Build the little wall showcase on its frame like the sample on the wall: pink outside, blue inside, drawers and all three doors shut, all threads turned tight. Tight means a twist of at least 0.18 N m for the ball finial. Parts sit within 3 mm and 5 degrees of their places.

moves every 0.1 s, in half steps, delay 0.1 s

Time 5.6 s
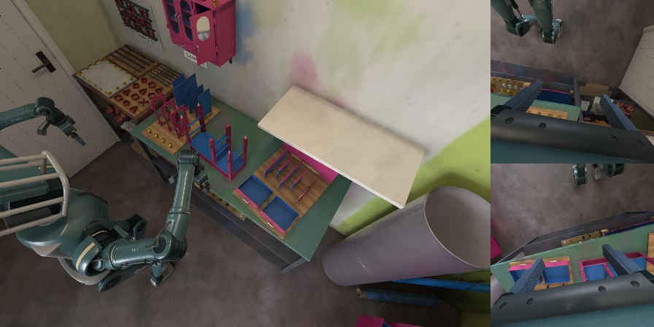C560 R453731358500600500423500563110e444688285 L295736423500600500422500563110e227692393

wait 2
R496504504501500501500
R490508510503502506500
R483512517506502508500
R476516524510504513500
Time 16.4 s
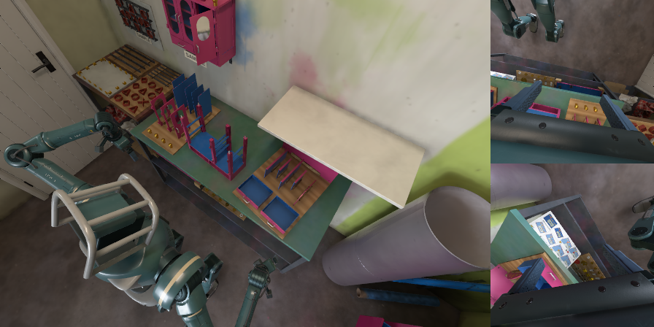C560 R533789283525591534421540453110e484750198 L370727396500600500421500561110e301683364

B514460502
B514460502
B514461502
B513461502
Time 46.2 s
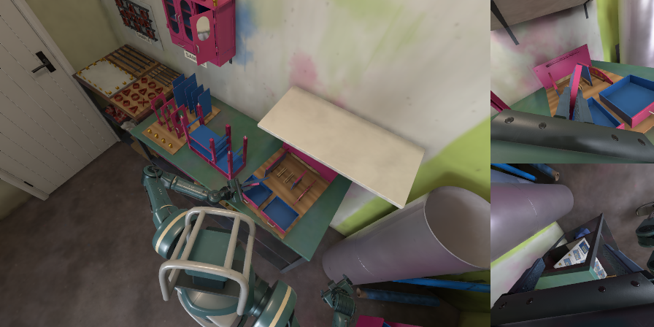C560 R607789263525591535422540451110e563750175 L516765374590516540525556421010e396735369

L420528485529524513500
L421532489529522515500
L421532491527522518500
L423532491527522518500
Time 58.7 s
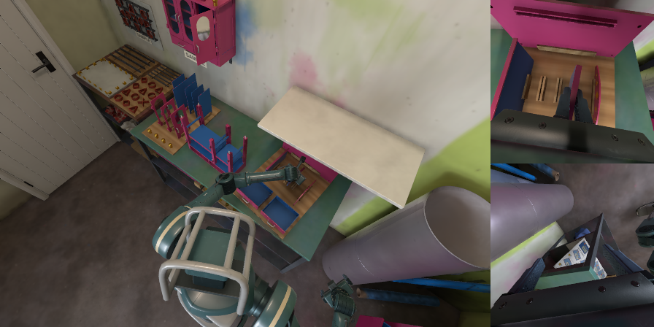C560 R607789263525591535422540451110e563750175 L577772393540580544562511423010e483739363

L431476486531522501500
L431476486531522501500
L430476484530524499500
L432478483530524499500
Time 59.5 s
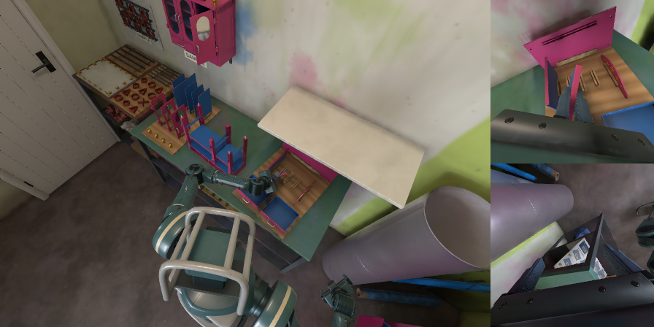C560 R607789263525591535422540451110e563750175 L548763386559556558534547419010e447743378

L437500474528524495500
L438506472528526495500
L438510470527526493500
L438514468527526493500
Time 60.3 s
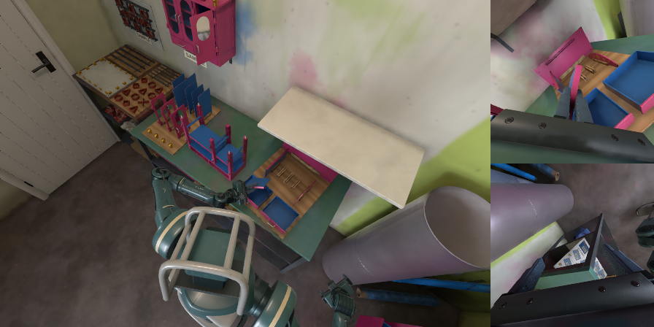C560 R607789263525591535422540451110e563750175 L520766373583527548512576436010e406742372

L426504472530524497500
L421500477533522500500
L416494484533520504500
L410486493534516508500
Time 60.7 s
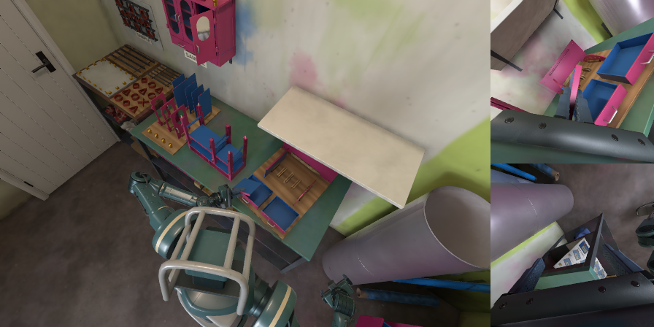C560 R607789263525591535422540451110e563750175 L504767367591517538503588453010e386734361

L405478500534512510500
L401474505535510512500
L400470511535508514500
L399466516537506514500
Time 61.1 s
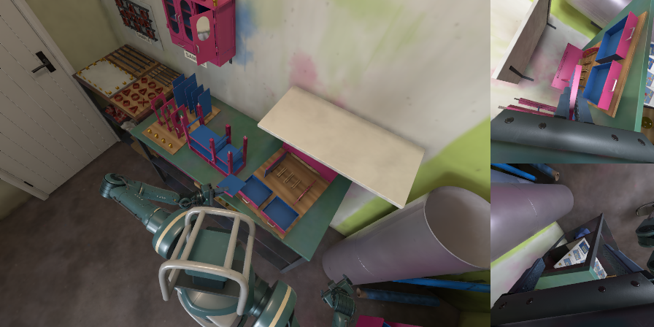C560 R607789263525591535422540451110e563750175 L482763367593517534491597476010e372712347

L401464515537504514500
L401466515535504514500
L403466517535506512500
L415466523533506513500
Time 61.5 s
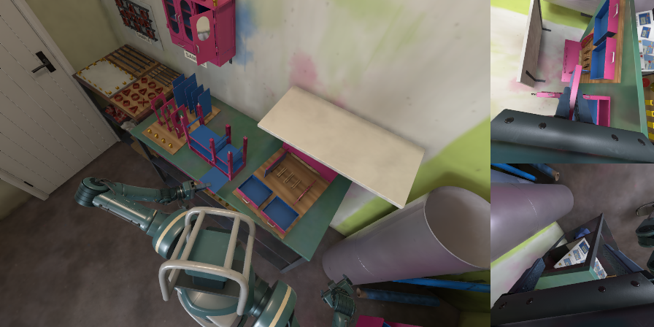C560 R607789263525591535422540451110e563750175 L458756371592519535478597505010e371684328

L431468532530506511500
L462474547526504508500
L496482558519502505500
L524490559
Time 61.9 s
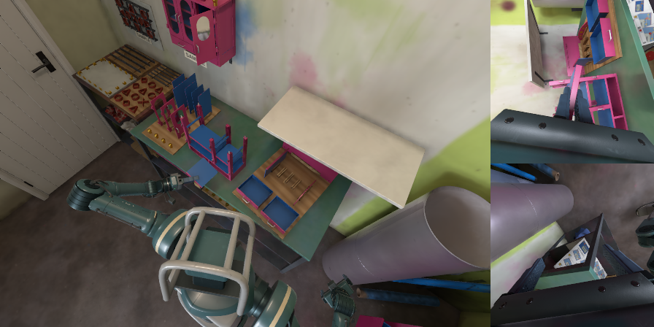C560 R607789263525591535422540451110e563750175 L449751380591519535471593524010e372679325

L536496555
L536498546502500500500
L533498539
L523500525
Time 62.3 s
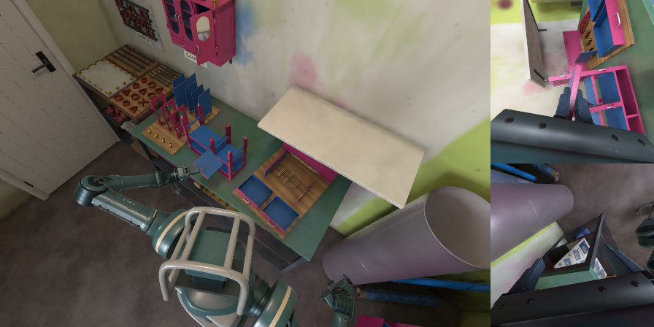C560 R607789263525591534422540451110e563750175 L456750389592519535471592525010e371684330

hold
hold
hold
hold
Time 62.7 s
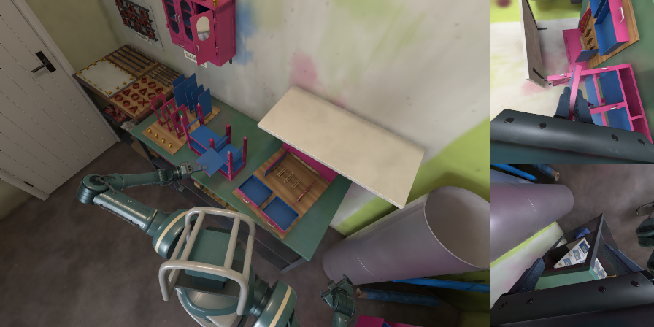C560 R607789263525591535422540451110e563750175 L458750391591519536471592525010e371687332

L506498509
L514498520502500498500
L524500530
L533500539
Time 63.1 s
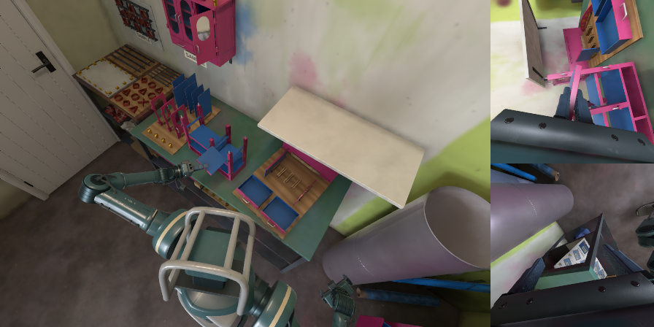C560 R607789263525591535422540451110e563750175 L460750394592518536472592526010e371688334

L543500549
L551500558
L553500562
L553500560
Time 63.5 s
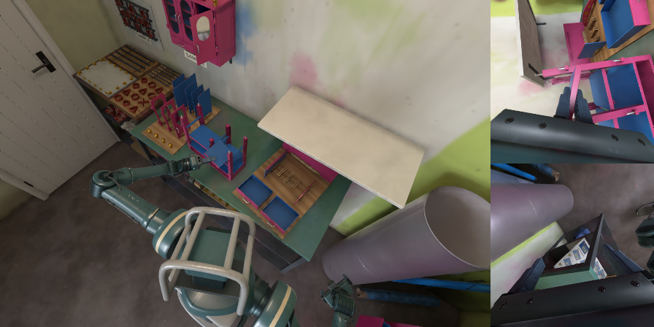C560 R607789263525591534422540451110e563750175 L470750405592518535472592526010e372697342

L545500551500500500500
L535500541
L524500530500500498500
L516502522497500496500
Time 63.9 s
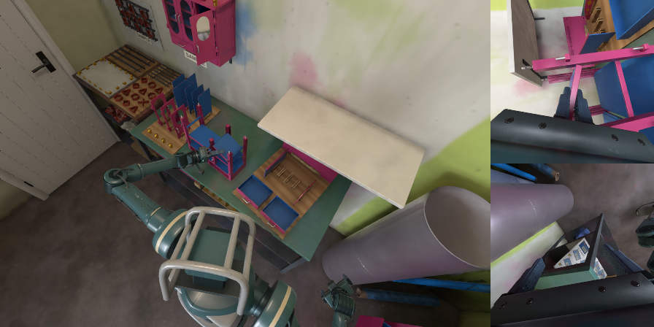C560 R607789263525591534422540451110e563750175 L479750416592518535472592526010e375710351

L508506511492500489500
L505510503485500482500
L502512500482500479500
L500512500482500479500
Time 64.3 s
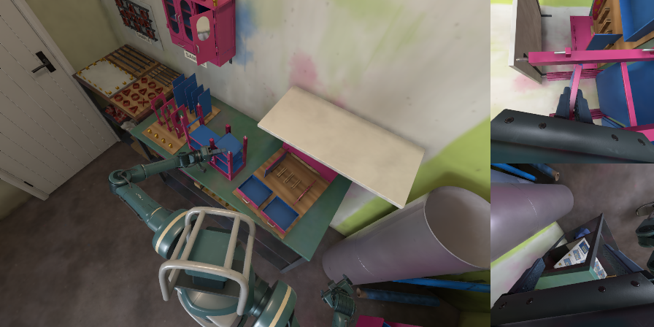C560 R607789263525591535422540451110e563750175 L480752418593512534481596518010e376716353

L500512500484500480500
L502512500484500480500
L500512500485500482500
L500510500490500488500
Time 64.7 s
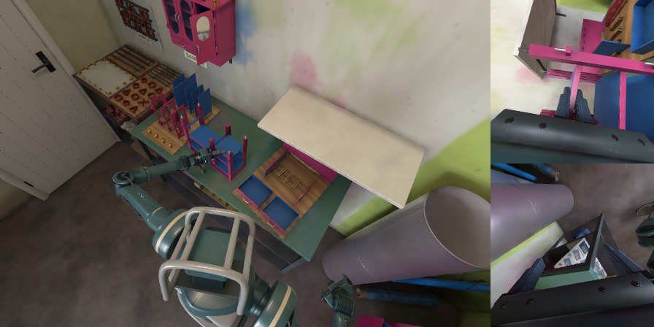C560 R607789263525591534422540451110e563750175 L481755418594501533497600505010e377722354

L500504500495500493500
L500500500498500498500
hold
hold
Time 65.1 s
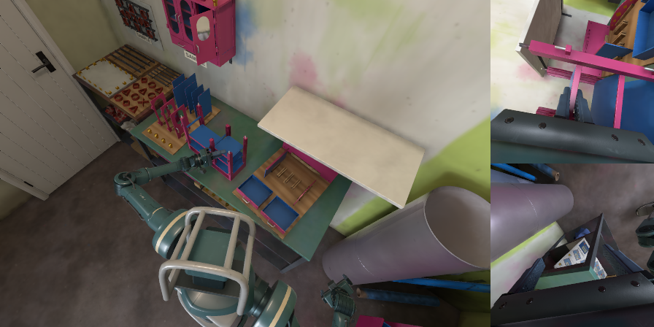C560 R607789263525591535422540451110e563750175 L481756418594500533500600502010e378723355

hold
L500500500500500500516
hold
hold
hold
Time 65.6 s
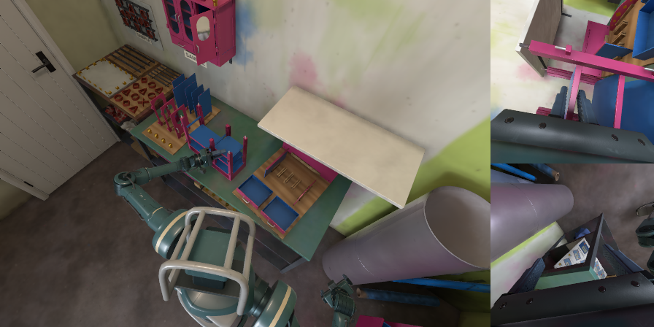C560 R607789263525591535422540451110e563750175 L481756418594500533500600502024e378723355

hold
hold
L491500495
L476500490
L458500481
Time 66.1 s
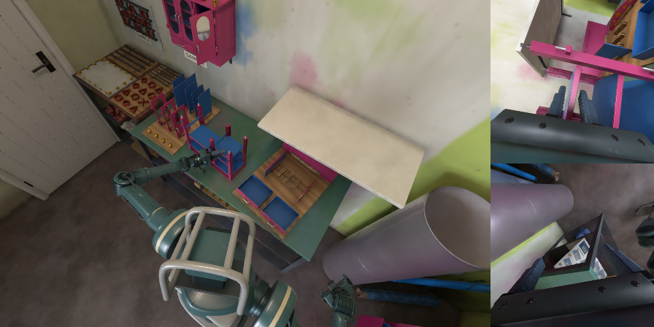C560 R607789263525591534422540451110e563750175 L479756417594500533500600502026e377722354

L442500469502500500500
L438498456
L446498444
L460500446
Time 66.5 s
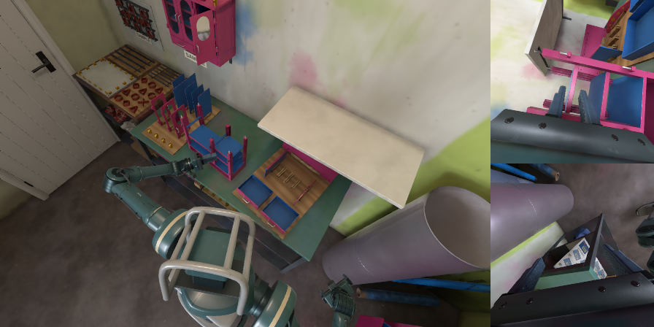C560 R607789263525591535422540451110e563750175 L466755408594499533500600503026e375704350

L473502460
L484502476
hold
L499500496
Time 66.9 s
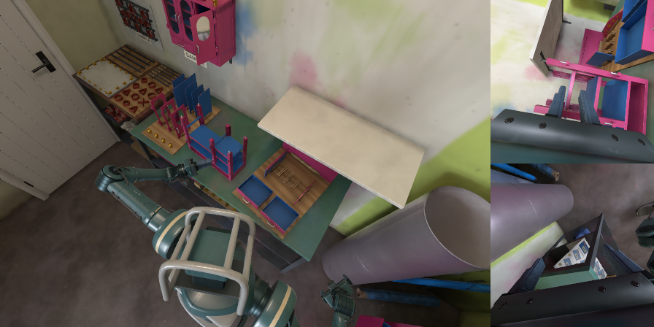C560 R607789263525591535422540451110e563750175 L462756402594499533500600503026e376699349

hold
hold
R500496500 L500496500498500500500
R500484500e500484500 L500484502e497488496
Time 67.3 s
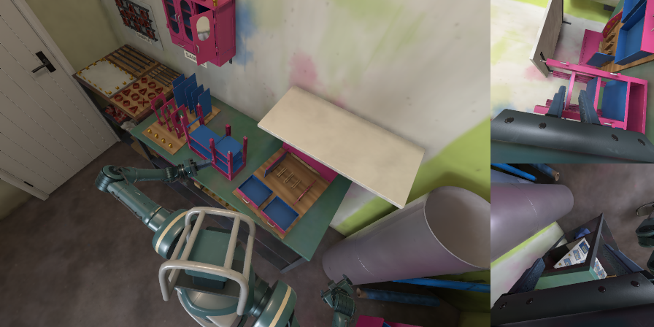C560 R607789263525591534422540451110e563750175 L462755402594499533500600502026e376698348

R500468500e500468500 L500468500e496472499
R500454500e500458500 L500456500e498458498
R500446500e502456502 L500448500e500450498
R500450500e502456500 L500450500e500452498
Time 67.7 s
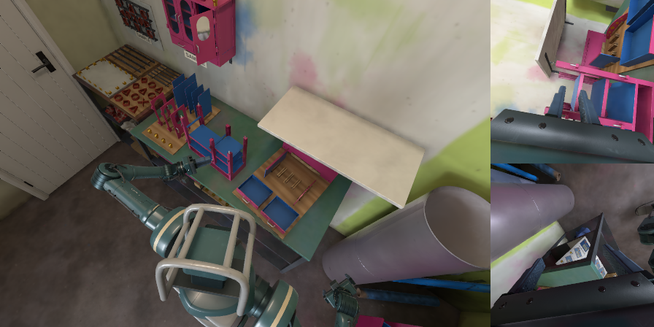C560 R607781263525591535422540451110e563744175 L462748402594500533500600502026e375693348

R500458500e500458500 L500456500e500458500
R500462500e500458500 L500460500e500460502
R500462500e500458500 L500462500e500462502
R500472500e498460498 L500472500e501470504
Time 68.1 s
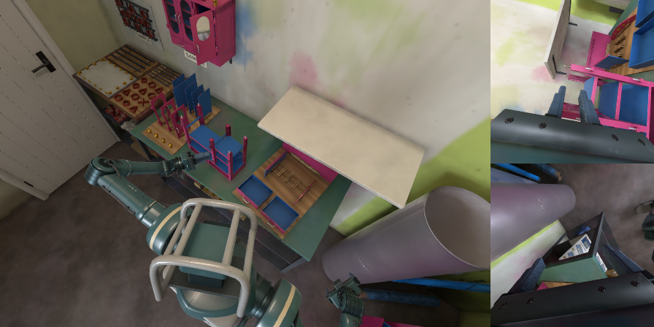C560 R607771263525591535422540451110e563735176 L462738402594500533500600502026e375683348

Re498476498
hold
R500500500
hold
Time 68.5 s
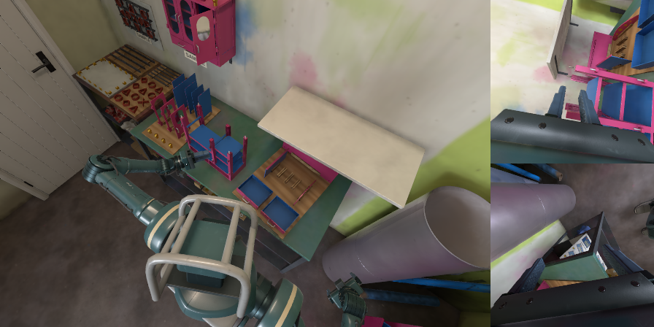C560 R607769263525591534422540451110e563729175 L462736402594500533500600502026e375679348

hold
L500502502495496497500
L502508502488490492500
L502514502481486487500
L501518504477482484500
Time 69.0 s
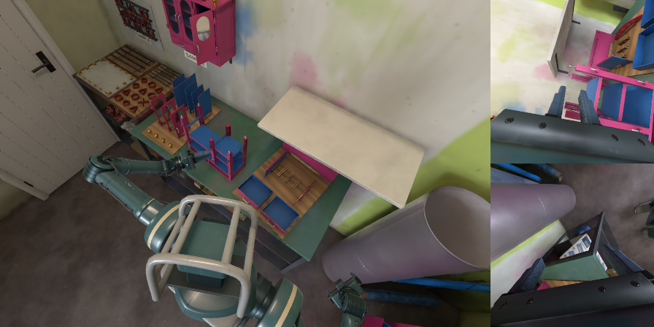C560 R607769263525591534422540451110e563729175 L462736402593498537503600498026e375680348

L501518504473480482500
L501520504473480482500
L500520502475478482500
L500522502473478482500
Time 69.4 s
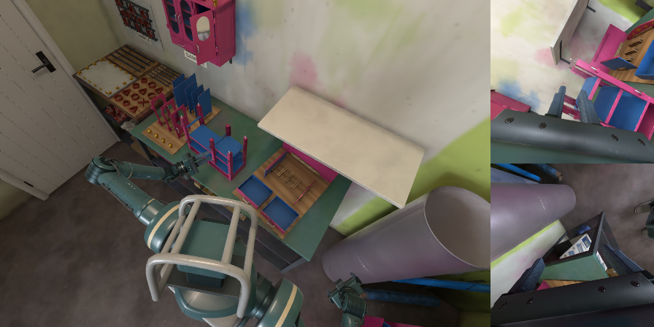C560 R607769263525591535422540451110e563729175 L462741403586495552519596479026e375686350

L500520502473480482500
L500522502473480484500
L500520502475478484500
L502520500475478484500
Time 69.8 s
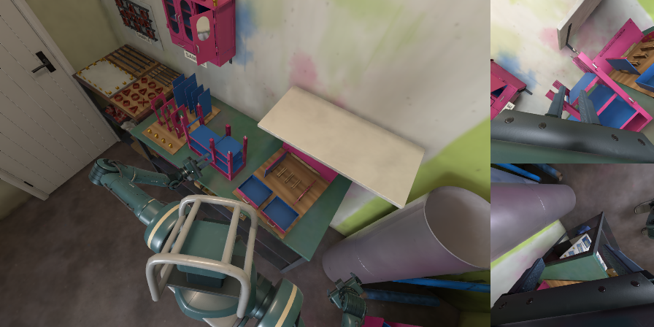C560 R607769263525591535422540451110e563729175 L462745403577496564533588466026e375690350

L502520498473478484500
L501520496473478484500
L503518495473476484500
L503518493473476486500
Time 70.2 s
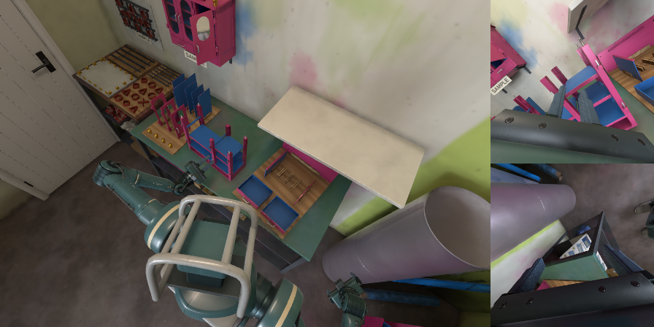C560 R607769263525591535422540451110e563729175 L463750402564502577551574456026e375696352

L503518491473478486500
L505518491473478486500
L505518491473476486500
L503518491475476486500
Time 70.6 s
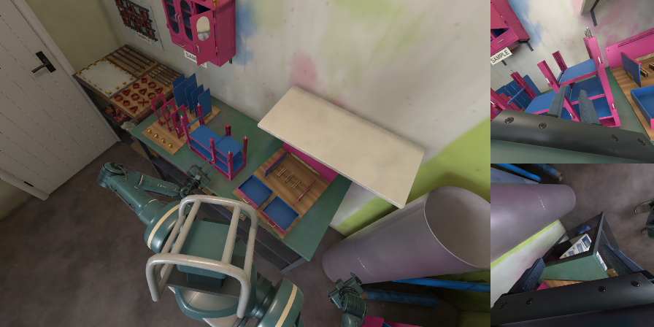C560 R607769263525591535422540451110e563729175 L464753401552512585564560452026e376700353

L502520489475476486500
L504520489473476486500
L504520489473478486500
L504518487473478486500
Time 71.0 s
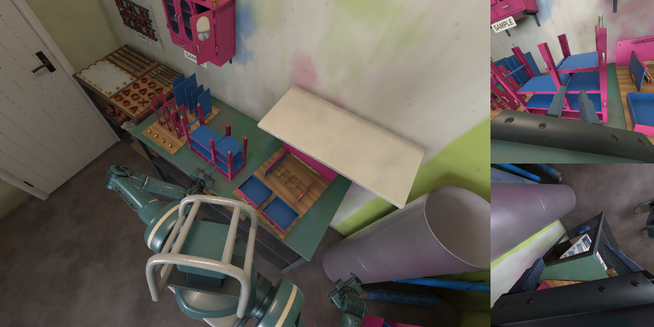C560 R607769263525591534422540451110e563729175 L465758398536526590580541456026e378709354

L504518487473476486500
L504520487473476486500
L506520487473476486500
L506520487473476486500
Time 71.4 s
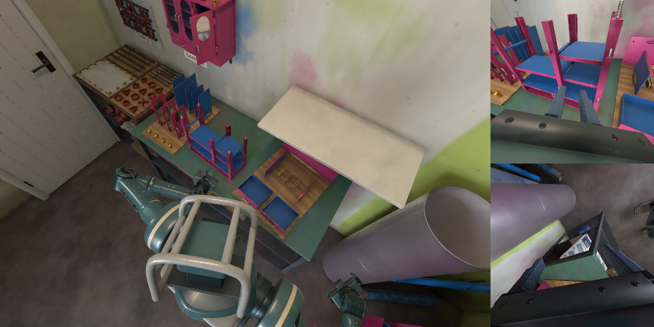C560 R607769263525591534422540451110e563729175 L466761396526539589589527463026e381715356

L506522487473476486500
L505522485473476486500
L507522484473476486500
L509526484474476488500
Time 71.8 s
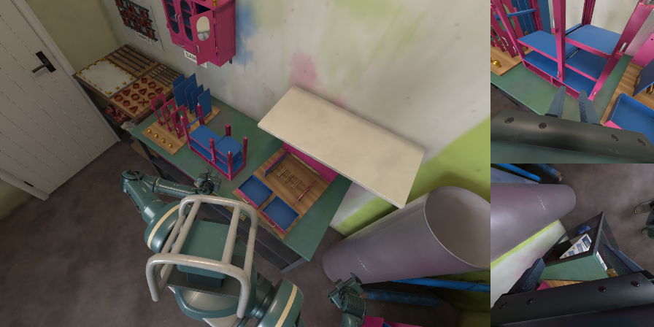C560 R607769263525591534422540451110e563729175 L467766392514556582597509478026e387724358

L509528484476476488500
L511528484476474488500
L511528484474474488500
L513528481474474488500
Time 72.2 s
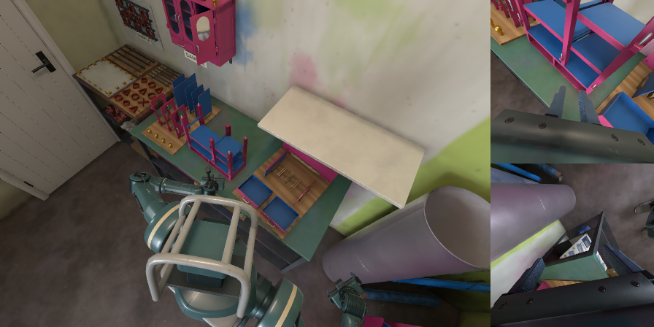C560 R607769263525591534422540451110e563729175 L469772389506568573600499493026e391730358

L517528481476474490500
L521526480476474490500
L529526479476474490500
L537522477476472490500
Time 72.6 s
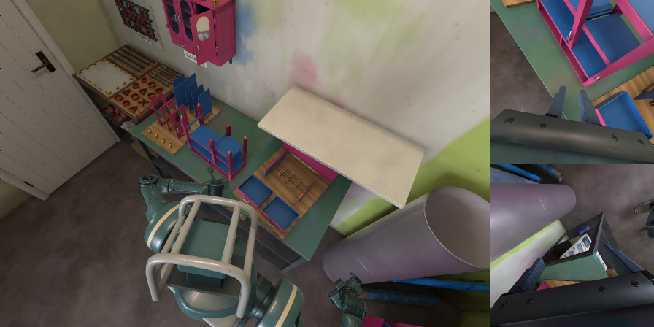C560 R607769263525591534422540451110e563729175 L473778385499580559599491514026e398738359

L548520473476470492500
L558518472477470494500
L568514470479470496500
L576512469479470496500e600530503
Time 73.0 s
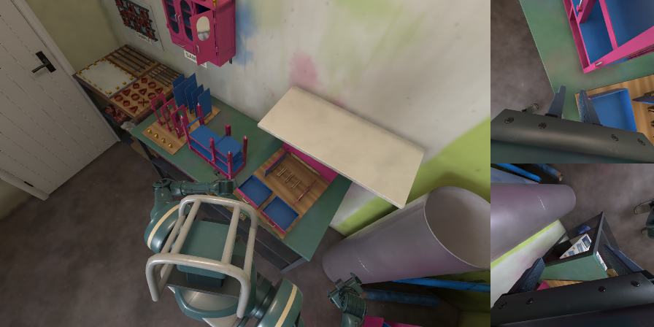C560 R607769263525591534422540451110e563729175 L484782379492591541591490539026e418750358

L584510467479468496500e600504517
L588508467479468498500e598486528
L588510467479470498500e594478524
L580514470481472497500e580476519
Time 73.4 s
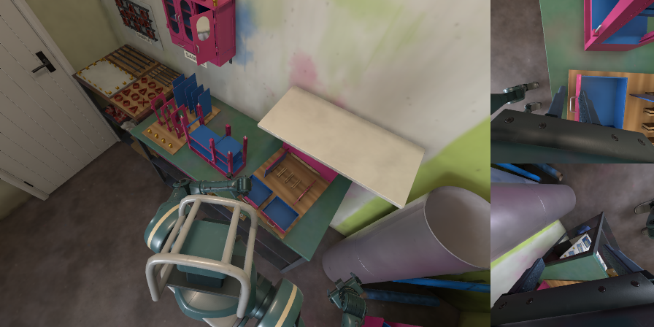C560 R607769263525591534422540451110e563729175 L503785372486596524579496561026e439749363

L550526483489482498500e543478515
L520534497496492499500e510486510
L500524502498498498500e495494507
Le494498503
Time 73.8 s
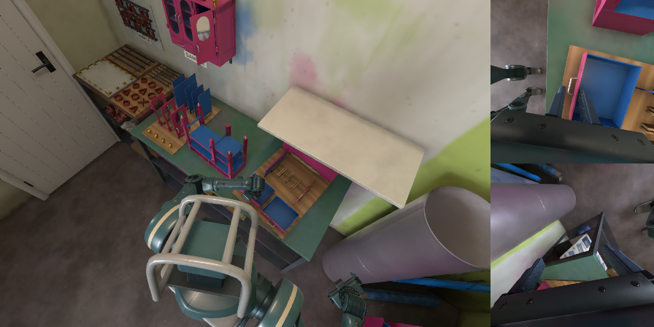C560 R607769263525591534422540451110e563729175 L512789369484598516572500570026e445746365

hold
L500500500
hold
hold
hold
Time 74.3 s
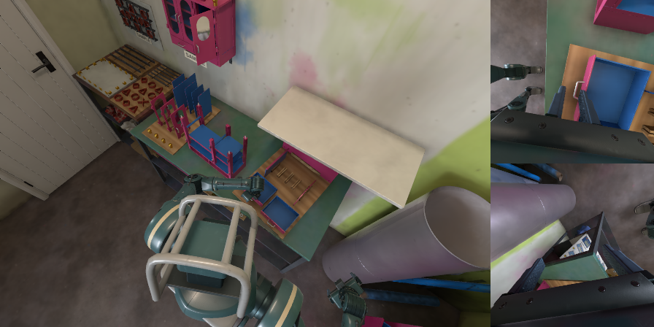C560 R607769263525591535422540451110e563729175 L511791369485598515572500570026e445746365

L516500507e514488508
L529500515e525476514
L534500519e528480509
L527500516500502498500e523490502
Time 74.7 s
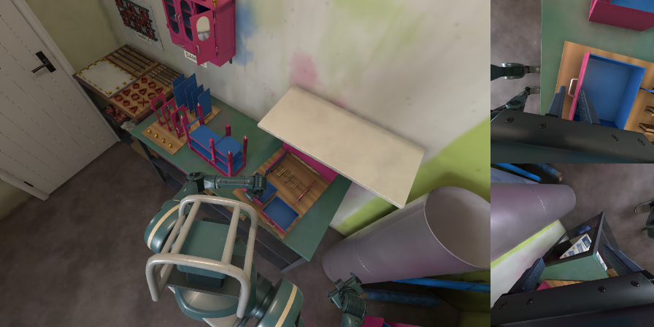C560 R607769263525591535422540451110e563729175 L516791372485598515572500570026e449742367

L517500507e512496500
hold
hold
hold
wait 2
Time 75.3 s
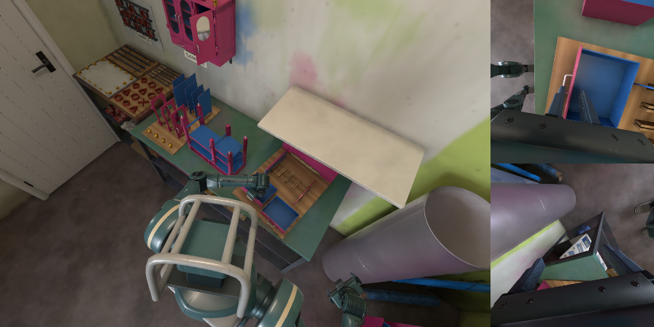C560 R607769263525591535422540451110e563729175 L518791372486598515572500569026e451742367

L495518505
L493536507
L493542507500500502500
L495536505
